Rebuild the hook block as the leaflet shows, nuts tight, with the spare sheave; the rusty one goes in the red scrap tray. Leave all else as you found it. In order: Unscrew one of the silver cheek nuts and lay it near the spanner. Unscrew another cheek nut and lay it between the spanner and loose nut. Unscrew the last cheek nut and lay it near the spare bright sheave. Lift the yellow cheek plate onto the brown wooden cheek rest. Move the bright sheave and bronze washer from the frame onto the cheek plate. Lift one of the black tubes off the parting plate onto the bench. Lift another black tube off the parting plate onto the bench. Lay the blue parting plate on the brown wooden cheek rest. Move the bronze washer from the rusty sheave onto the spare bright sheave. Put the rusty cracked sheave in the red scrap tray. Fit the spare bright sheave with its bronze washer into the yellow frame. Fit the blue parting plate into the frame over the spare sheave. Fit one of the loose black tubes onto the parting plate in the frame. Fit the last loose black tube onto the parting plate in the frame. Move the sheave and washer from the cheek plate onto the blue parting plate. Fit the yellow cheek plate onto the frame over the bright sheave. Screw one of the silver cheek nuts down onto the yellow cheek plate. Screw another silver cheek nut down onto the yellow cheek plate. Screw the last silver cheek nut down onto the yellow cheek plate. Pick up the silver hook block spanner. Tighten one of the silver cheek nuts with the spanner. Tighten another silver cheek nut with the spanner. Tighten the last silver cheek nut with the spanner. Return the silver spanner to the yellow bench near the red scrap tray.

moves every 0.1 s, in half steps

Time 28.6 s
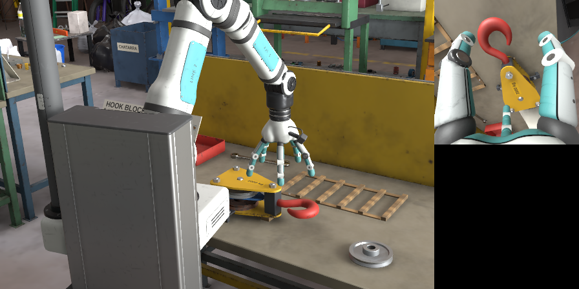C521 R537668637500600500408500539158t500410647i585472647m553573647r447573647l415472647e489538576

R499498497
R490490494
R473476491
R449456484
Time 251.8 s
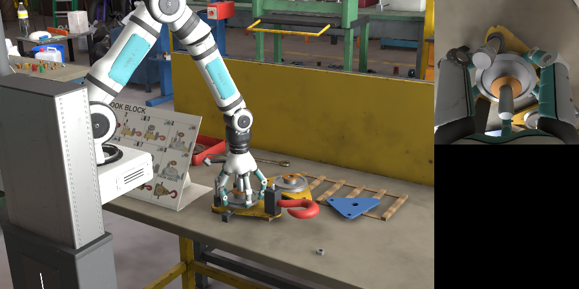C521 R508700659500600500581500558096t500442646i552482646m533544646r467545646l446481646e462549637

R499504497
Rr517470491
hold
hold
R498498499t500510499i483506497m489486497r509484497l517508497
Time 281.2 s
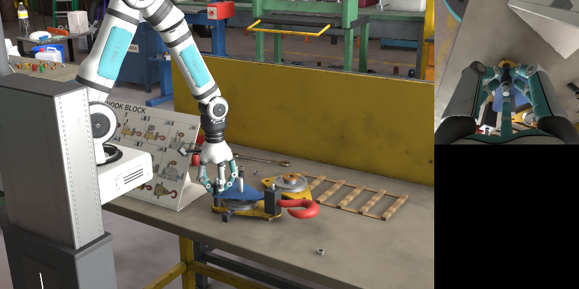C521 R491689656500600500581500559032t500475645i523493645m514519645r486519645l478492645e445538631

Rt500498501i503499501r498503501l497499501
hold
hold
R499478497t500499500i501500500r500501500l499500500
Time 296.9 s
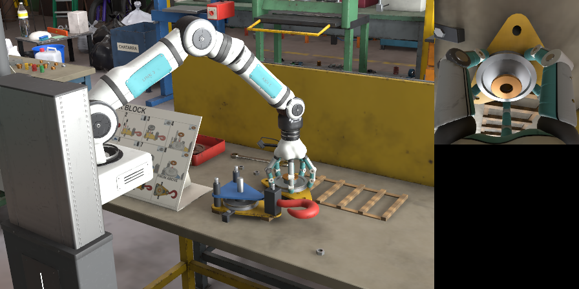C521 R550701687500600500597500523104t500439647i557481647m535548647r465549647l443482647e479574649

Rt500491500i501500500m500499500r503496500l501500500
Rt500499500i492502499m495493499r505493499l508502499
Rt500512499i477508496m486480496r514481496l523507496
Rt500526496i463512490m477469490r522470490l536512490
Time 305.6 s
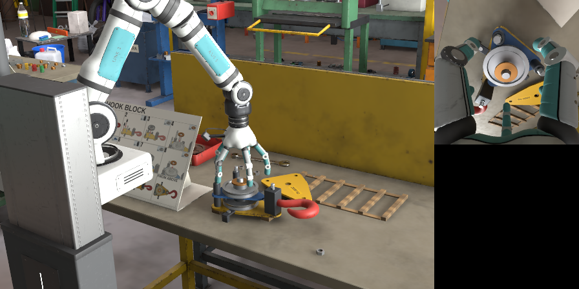C521 R509677659500600500581500558149t500418647i578475647m548567647r452567647l421475647e447539630

R518450513500508500500l493497500
R537460527500518500500
R563480547500528500500i501500500l499500500
R583500564500536500500
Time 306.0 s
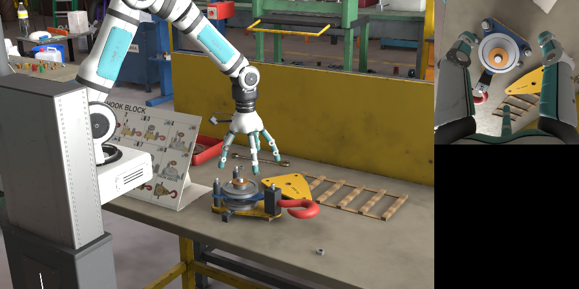C521 R516669665500600500588500548158t500410647i585472647m553573647r447573647l414472646e448539631

R593522570500540500500
R595538571500542500500
R590554568501542498500
R583566564501538498500
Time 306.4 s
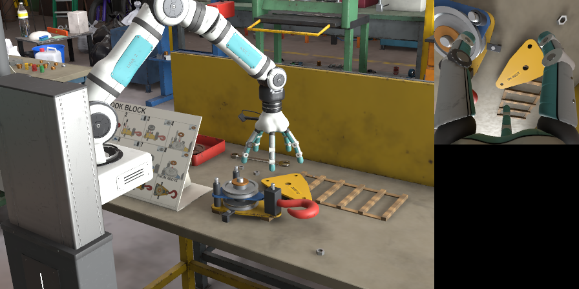C521 R537677680500600499598501519158t500410647i586472647m553573647r447573647l414472646e465553642

R567576552501530498500
R550578537501522498500
R528566519502512497500
R510548506502506497500
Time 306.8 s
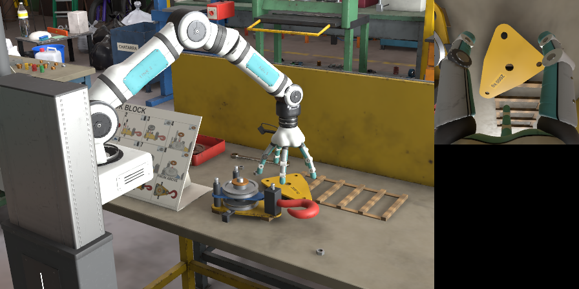C521 R548693689499600499600501502158t500410647i586472647m553573647r447573647l414472646e476569650

R502524501
hold
R498498499
hold
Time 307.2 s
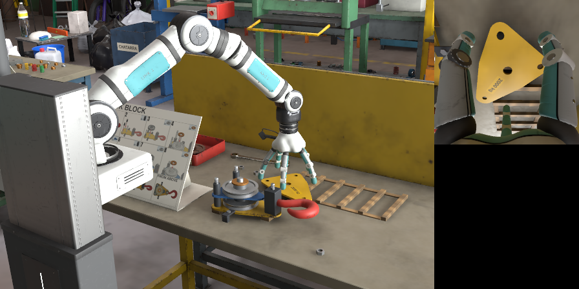C521 R549696689500600500600500501158t500410647i586472647m553573647r447573647l414472646e477571650

hold
R498512499502498501500
R498526499
R499532497
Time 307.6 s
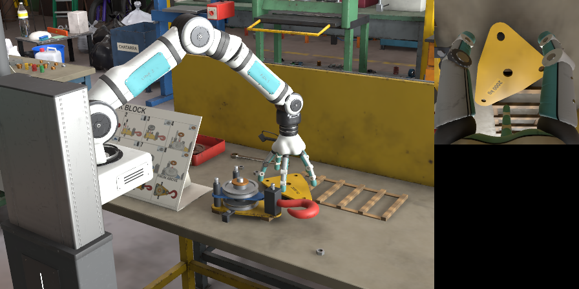C521 R548699689500600500600500501158t500410647i586472647m553573647r447573647l414472646e478573650

R498528499
R498522499
R498514499
R498508499
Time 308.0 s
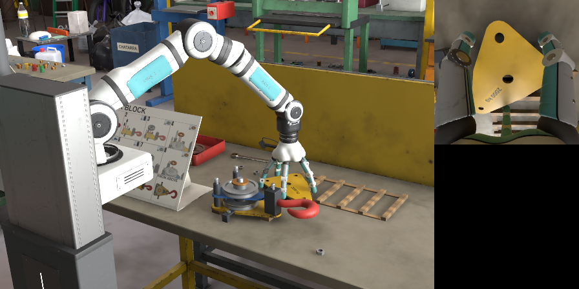C521 R549704689500600500600500501158t500410647i586472647m553573647r447573647l414472646e480576651

hold
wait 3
Rt500504500i497501500m498497500r502497500l504501500
Rt500507500i493502500m496494500r504495500l507502500
Rt500510500i491503500m494492500r506492500l509503500
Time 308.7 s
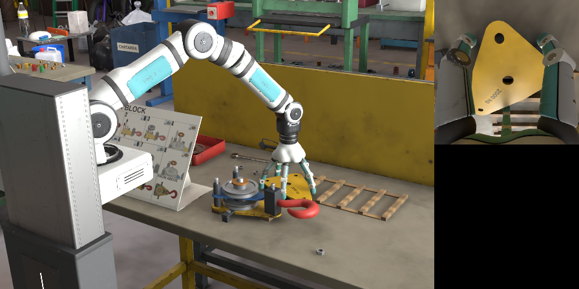C521 R548705689500600500600500501156t500414647i582473647m551569647r449570647l418473647e480576651

Rt500510500i490503500m494492500r506492500l510503500
Rt500509500i495502500m497497500r499501500l499500500
Ri501500500m497497499
R498496499t500499501i491503502m495493501r506490502l511504502
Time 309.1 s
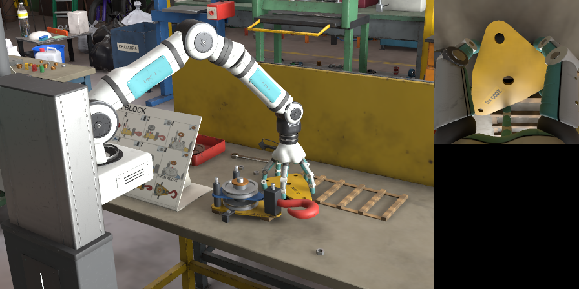C521 R548705689500600500600500502144t500423647i577475646m546564647r450569646l420474646e480576651

Rt500510503i474508503m485479502r517475503l529510503
Rt500523503i458513500m477466500r526463500l543514500
Rt500527501i455515498m475464498r526463499l543517499
Ri455515498m477464498r522463500l541519499
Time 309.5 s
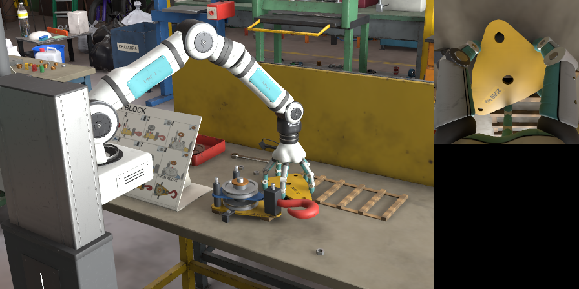C521 R549705689500600500600500502136t500424648i575476647m542562647r459565647l427470647e480576651

Rm480463498r516463500l538523499
Ri455514498m482461498
Ri455513498m482460497r515461499l537524499
Rm483460497r514461499l537525499
R498486499m484459497r513460499
R497466498m485459497l537526499
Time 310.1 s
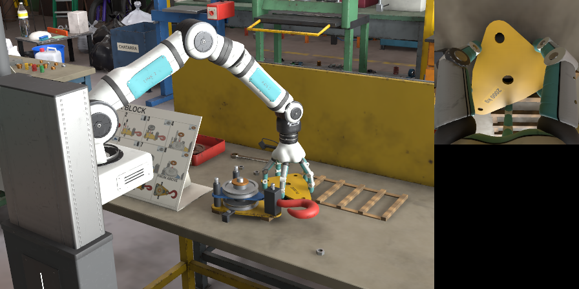C521 R548704689499600500600501501135t500425648i575476647m542562647r459565647l428470647e480576651

R494432494501498498500t501525501m485458497r512460499l536527499
R483402485500492500500
R466384471498484499500t501525501i456513499m486458497r510459499l536528499
R445388455498476499500t501525501m487457497
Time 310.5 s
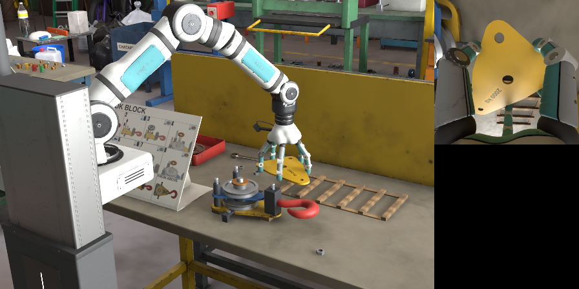C521 R543685685500600500600500510136t500424648i575475647m543561647r459565647l427471647e473563647

R429406443500468500500t501525501r509458499l536529499
R416428434499464502500t501525501i455514498m487457496r508458499l536529498
R410450428499460502500t501525501m488457496r507457499l535530498
R406470423499458502500t501526501i456515498m488456496r506457498
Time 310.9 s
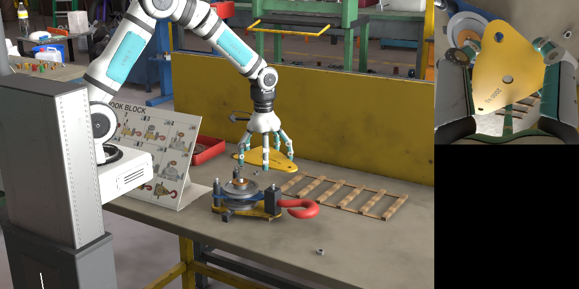C521 R525672670500600501593500537136t500424648i575474647m544560647r459565647l427471647e457546636

R410490428497460501500t501526501m489456496l535531498
R420508436498464499500t502526501r505456498
R441522451500472500500t502526501m489455496r504456498l535532498
R466528471499484502500t502526501m490455496
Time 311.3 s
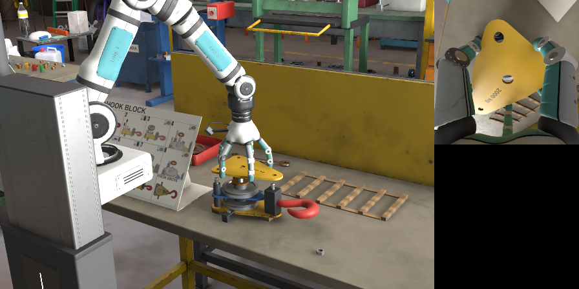C521 R510676658500600501581499558136t500424648i575474647m544560647r459565647l427471647e447539629

R487520487t502526501r503455498l535533498
R493506496t502526500m491454495r502455497
Rt502526500r502454497
R498492499t502526501r501454497l535534497
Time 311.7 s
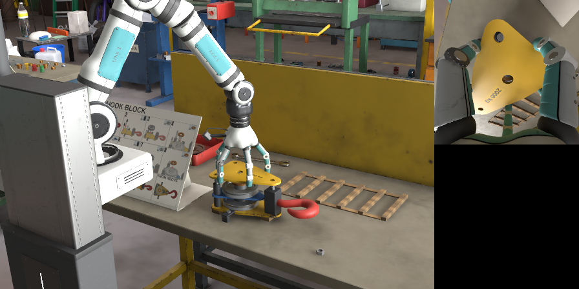C521 R509678658500600500581500559136t500423648i575474647m545560647r459565648l427471647e448539630

Rt502526501m491454495
Rt502526501l535535497
Rt503526501
Rt503526501r501453497
Rt503526501l535536497
R498494499t503526501
R500498500499500497500t503526501
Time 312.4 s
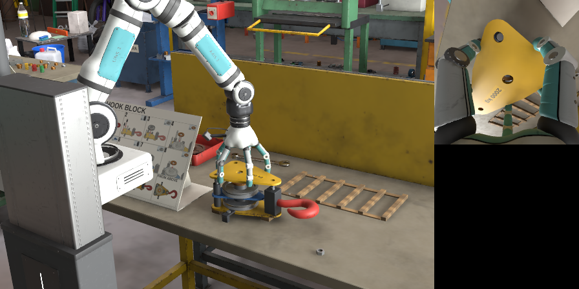C521 R509679658500600500581500559136t500423648i575474647m545560647r459565648l427471647e448539630

R500502500t503526501
R500504500t503526501l535537497
R498504499t503526501
R498502499t503526501
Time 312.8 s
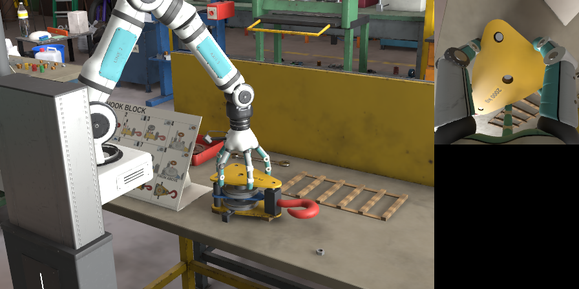C521 R510681658500600500581500559136t500423648i575474647m545560647r459565648l427471647e450540631

R499502497t503526501i456516498l535538496
R499502497t504526501
R498500499t504526501
Rt504526501
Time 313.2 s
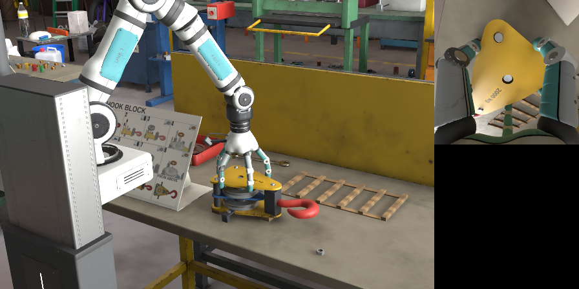C521 R510683658500600500581500559136t500423648i575474647m545560647r459565647l427472647e451541631

Rt504526501i456517498
Rt504526501
Rt504526501
R500494500t504526501
R501498503500496500500t504526501
R500500504t504526501
R498498503500500500500t504526501
